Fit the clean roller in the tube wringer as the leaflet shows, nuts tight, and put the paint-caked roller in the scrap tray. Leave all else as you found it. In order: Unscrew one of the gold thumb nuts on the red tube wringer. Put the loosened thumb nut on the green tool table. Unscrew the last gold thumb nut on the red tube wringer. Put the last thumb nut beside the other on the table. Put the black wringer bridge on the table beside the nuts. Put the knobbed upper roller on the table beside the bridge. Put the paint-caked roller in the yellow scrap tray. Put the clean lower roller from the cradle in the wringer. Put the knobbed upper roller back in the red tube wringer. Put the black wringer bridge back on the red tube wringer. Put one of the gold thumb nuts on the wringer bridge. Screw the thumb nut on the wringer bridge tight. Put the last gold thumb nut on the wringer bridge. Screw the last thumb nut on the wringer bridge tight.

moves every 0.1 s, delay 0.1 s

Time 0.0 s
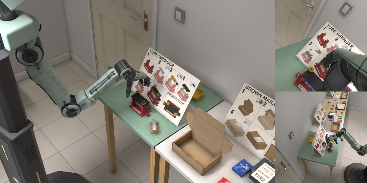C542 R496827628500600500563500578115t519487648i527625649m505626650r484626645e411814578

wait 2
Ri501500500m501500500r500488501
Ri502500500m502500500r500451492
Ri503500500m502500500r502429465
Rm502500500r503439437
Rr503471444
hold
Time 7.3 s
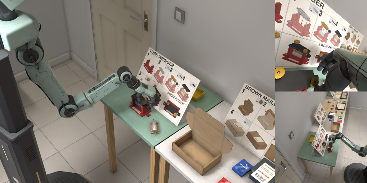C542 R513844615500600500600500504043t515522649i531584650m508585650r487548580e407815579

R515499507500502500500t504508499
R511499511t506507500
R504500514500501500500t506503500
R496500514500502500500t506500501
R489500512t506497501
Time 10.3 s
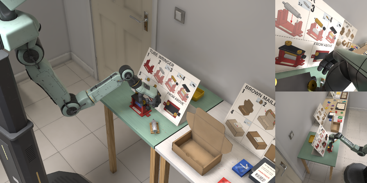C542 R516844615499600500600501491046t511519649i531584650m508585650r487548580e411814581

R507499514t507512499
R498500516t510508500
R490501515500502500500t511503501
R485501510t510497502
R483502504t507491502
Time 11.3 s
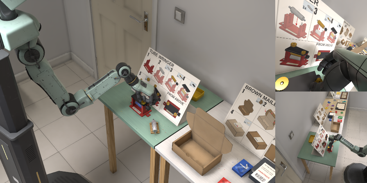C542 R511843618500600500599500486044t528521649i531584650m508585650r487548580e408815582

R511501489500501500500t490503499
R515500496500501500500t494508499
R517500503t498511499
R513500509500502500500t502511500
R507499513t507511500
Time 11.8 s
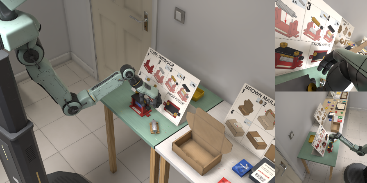C542 R518843615500600500599500483041t510524648i531584650m508585650r487548580e413813582

R499500516t510507500
R492501516500502499500t511502501
R486501511t509496501
R483502504t505493502
R484502496500501501500t500491502
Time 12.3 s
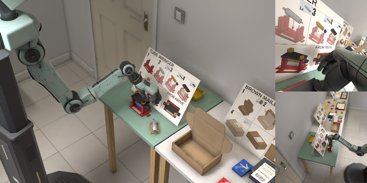C542 R515843621501600500598499481030t524535648i531584650m508585650r487548580e412813584

R487501490500502501500t497492501
R493501486t494494500
R499501484499501500500t493498500
R505501485499501500500t493503499
R511501489500501500500t495507499
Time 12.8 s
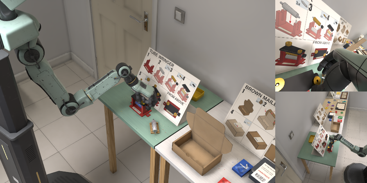C542 R511843615500600500598500479045t519520649i531584650m508585650r487548580e408815581

R515501496500502500500t499508499
R517500503t502508499
R514499509t505507500
R508500514500501499500t507504500
R499501515500502499500t507500501
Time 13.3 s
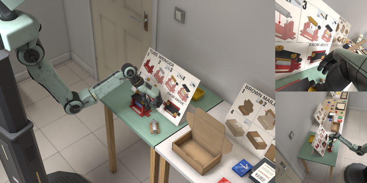C542 R519843616500600500597500477032t517533648i531584650m508585650r487548580e414812584

R491501515500502500500t505497501
R486501511t503494501
R483501504500501500500t500492501
R484501497500502500500t497492501
R487501491t495494501
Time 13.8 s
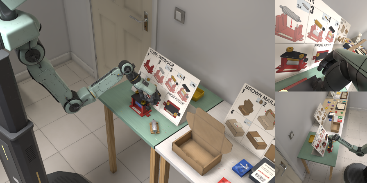C542 R512843620500600500597500474038t525527649i531584650m508585650r487548580e410813584

R489501491500506500500t494497500
R489500496500513500500t494500500
R491500501500517500500t496502499
R494500503499518501500t500503499
R497499502499513501500
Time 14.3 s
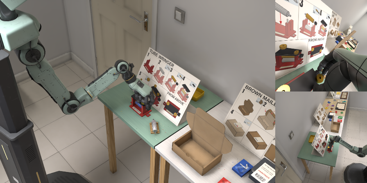C542 R507843618500600500588500452040t518526649i531584650m508585650r487548580e409814586

hold
R500500500500501500500t501501500
hold
R500500500t500499500
Rt500502500i500497500m500497500
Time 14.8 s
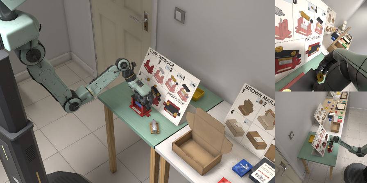C542 R507843619500600500585500448038t519528648i531584650m508585650r487548580e410813587

Rt500504500i500496500m500496500
Ri500496500m500496500
Ri500496500m500496500
Rt500503500i500496500m500496500
Ri500496500m500496500
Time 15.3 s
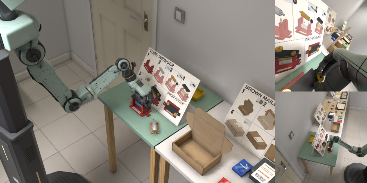C542 R507843619500600500585500448028t519532648i531579650m508579650r487548580e410813587

Rt500503500i500496500m500496500
Rt500503500i500496500m500496500
Rt500503500i500496500m500496500
Rt500499500i500496500m500496500
Ri500495500m501500500
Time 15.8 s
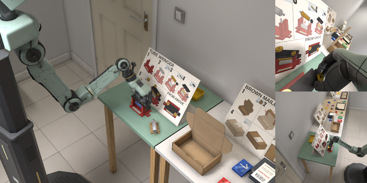C542 R507843619500600500585500448020t520534649i531573650m508574650r487548580e410813587

Rt500504499i500499499m500499499r500500499
Rt501513497i499497498m500496498r500500497
Rt501517496i499496498m499494497r500500496
R500500500500490500500t501512497m500495498
R500500500500474500500r500500497
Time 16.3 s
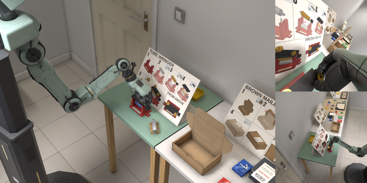C542 R507843619500600500588500453017t520536648i531572649m508573649r487549576e409814586

R500500499500465500500t501512497i499495499m500494498r500500497
R500500499500465500500t501514496i499494498m500493497r500500497
R500500500501466500500t501516496i499493498m500492497r500501497
R500500500501466500500r500501497
R501500500501466500500r500501497
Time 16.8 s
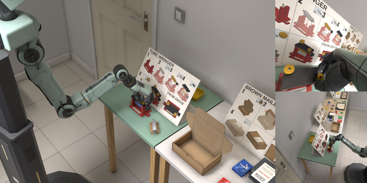C542 R507843619500600499599500516017t520536648i531572650m508573649r487549572e404816578

R500500499501466500500r500501497
R500500499500466500500
R501500500500466500500r500501498
R501500500501465500500
R500500499501464500500
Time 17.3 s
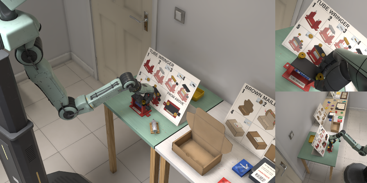C542 R507843619501600499569500573017t520536648i531572650m508573649r486551568e411815575

R501500500500463501500
R501500500500468501500
R501499500501476501500
R500498500501480501500
R500498500500481500500
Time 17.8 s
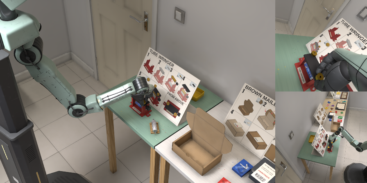C542 R507843619501600500521500598017t520536648i531572650m509573649r486551568e424810575

R501498500500482500500
R501498500500482501500
R500496500500483501500
R500495500500484500500
R500494500500487500500
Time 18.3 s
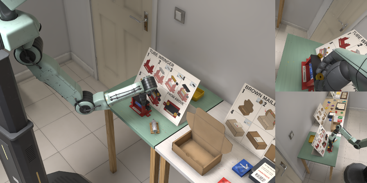C542 R507842619501600501488500599017t520536648i531572650m509573649r486551568e433804576

R500493500500491501500
R498489502499495501500
R495486504499500500500
R486490511500505500500
R475498519500510500500
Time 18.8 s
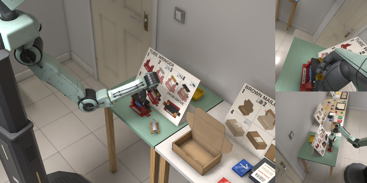C542 R504836621500600500482500598017t520536648i531572650m509573649r486551568e433804577

R467504526500513500500
R462506530500514500500
R460506532501515500500
R459506532501516500500
R459506532500516500500
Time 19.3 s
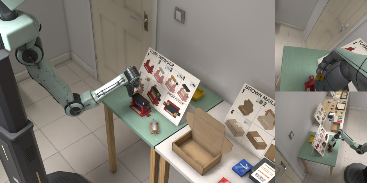C542 R484839637501600500510500599017t520536648i531572650m509573649r486551568e411814579

R459506532500516500500
R459505532501516500500
R460506532501516500500
R462511531501515500500
R464517529501514500500
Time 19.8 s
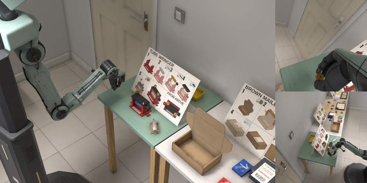C542 R462843655501600499540500592017t520536648i531572650m509573649r486551568e391818576

R475527520501509500500
R488537509501504500500
R497538501
R501532499
R501525499
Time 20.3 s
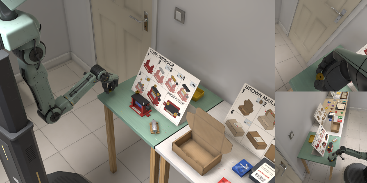C542 R455859660500600500548500588017t520536648i531572650m509573649r486551568e385819572

R500518499
R500510500500500500500
hold
hold
Rt500510497i499496498m499496498
Rt500502500i500499500m500499500
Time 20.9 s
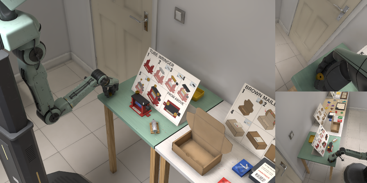C542 R454865660500600500548500588017t520536648i531572650m508573649r486551568e384819571

R500501500t500499500i500501500m500501500
R500500500
R500500499t500499500i500501500
R500498499t500499500i500501500m500501500
R500491500t500496500i500504500m500504500
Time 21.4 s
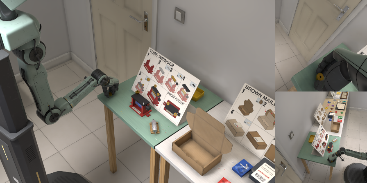C542 R454865660500600500548500588021t520535649i531574650m508575650r486551568e384819571

R500483500t500492500i500510500m500510500r500499504
R501474500t499492500r500498507
R501468500t499496500r500497508
R505462498500503500500i499502500r500499507
R511460495500507500500r500500505
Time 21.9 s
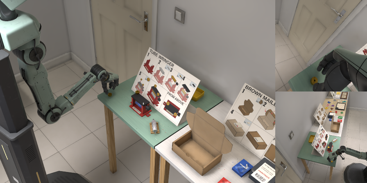C542 R455852660501600500548500588038t520527649i531584650m508585650r487548575e386819573

R521471491500511501500
R528486488499515501500
R532494486499518500500r500500501
R532495486500519500500
R531494486500518500500
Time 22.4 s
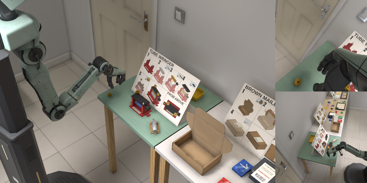C542 R466841655500600500567500574038t519527649i530584650m508585650r487549579e391818577

R532494486499518499500
R532495486499518499500
R532495486500518500500
R531495486500518500500
R530495486499517499500
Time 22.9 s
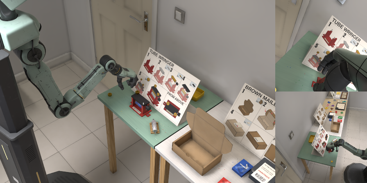C542 R486838646499600501590500544038t519527649i530584650m508585650r487549580e400817582

R526495488499515499500
R522496490499513499500
R517499493500510499500
R511504495500506499500
R505503498
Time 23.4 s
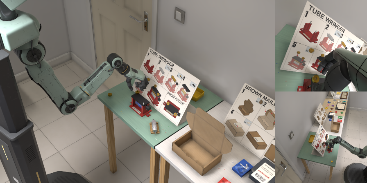C542 R498837641500600500598500521038t519527649i530584650m508585650r487549580e405815585

R501501500499501500500
hold
hold
R500505502
R500510503
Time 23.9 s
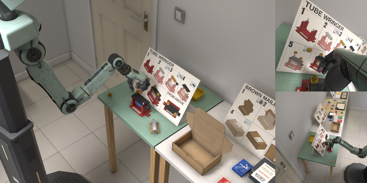C542 R499837640500600499598500520038t519527649i530584650m508585650r487549580e405815585

R500513502
R502512501
R506508501
R511504501
R511502497
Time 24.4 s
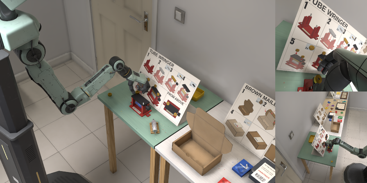C542 R500843641500600499598500520038t519527649i530584650m508585650r487549580e405815585

R510501492501501500500t500504500
R513500492501502499500t500508499
R516500497t500510499
R516500504500501499500t502512499
R514499510500502500500t505512499
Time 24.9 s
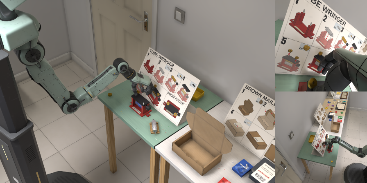C542 R507844639500600500598500518043t515522649i530584650m508585650r487549580e410813586

R507499515t507510499
R499500516t507505500
R491500511500502499500
R486499506t502498500
R485500501500501500500t501495501
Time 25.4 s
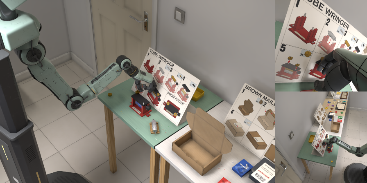C542 R507843646501600500599499515029t522536648i530584650m508585650r487549580e410813589

R486501496500501501500t499492501
R489501490t497488502
R493501485499501500500t493486502
R499502483499502500500t490485502
R506502482t486488501
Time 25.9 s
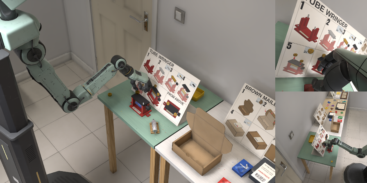C542 R502843643501600500599499513037t530528649i530584650m508585650r487549580e406814586

R513500487500501500500t486497500
R516500495500501500500t491504499
R515500503t496506499
R513500509500501500500t500507500
R507499512t504507500
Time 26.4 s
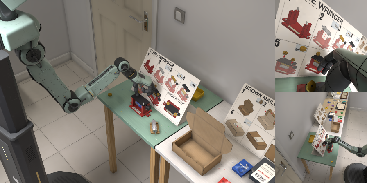C542 R508843639500600500599500511044t511521648i530584650m508585650r487549580e411813588

R500499514500502500500t507507500
R492500513t510504500
R486500511t512500501
R483500506500502500500t512494502
R482502499500502500500t509489503
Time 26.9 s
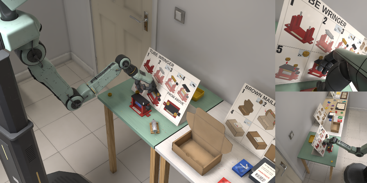C542 R507843645500600500600500509026t518539646i530584650m508585650r487549580e410812590

R485503491500502500500t505483504
R490502486t498482503
R495502489t494485502
Rt491492500
Rt493498500
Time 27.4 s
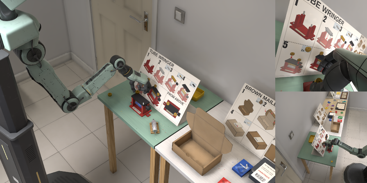C542 R502843642500600500600500507045t525521650i530584650m508585650r487549580e406814587

Rt494502499
R501500499t496504499
R503500494500501500500t497506499
R506500490t499506500
R511500491500501500500t499508500
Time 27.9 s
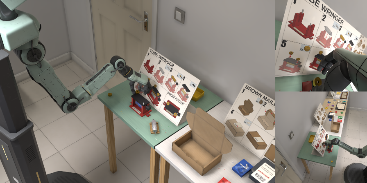C542 R502843641500600500600500506045t518520649i530584650m508585650r487549580e406814587

R514500495500501500500t501509499
R515499503500502500500t502510499
R515499509t504510499
R509499513t507509499
R501500515500502500500t508505500
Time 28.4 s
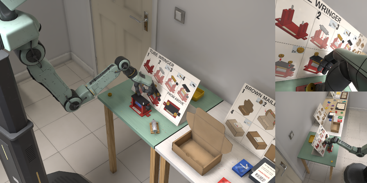C542 R509843639500600500600500504037t513528648i530584650m508585650r487549580e411812588

R493501513t506500500
R487500510t504497501
R484501504500501500500t503494501
R484501498500502500500t500491502
R487502491500502500500t498488502
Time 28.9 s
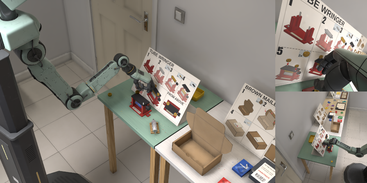C542 R505843645500600500600500501027t525538647i530584650m508585650r487549580e409813590

R491502486t494486502
R497502483500501501500t490487502
R504501483t487493501
R510501488500501500500t488500500
R514500494t493505499
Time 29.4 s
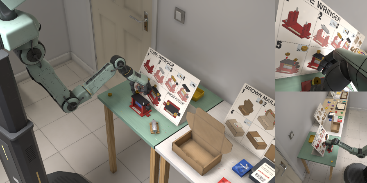C542 R503843639500600500600500499047t519518650i530584650m508585650r487549580e407814587

R516500501499501500500t497507499
R514500507499502500500t501508499
R508500512t504508499
R502500514500501499500t508508500
R494500514501502499500t510504500
